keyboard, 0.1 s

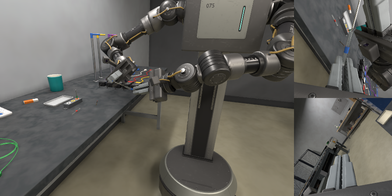R -115 132 529, -13 -1 -99, -71 70 9, 1. L -36 194 591, -82 36 45, -1 -80 60, 6. Camera 1128, 1 35 94, 100 -2 0

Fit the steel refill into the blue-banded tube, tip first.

R> d1 f1 w2 x1 L> x6
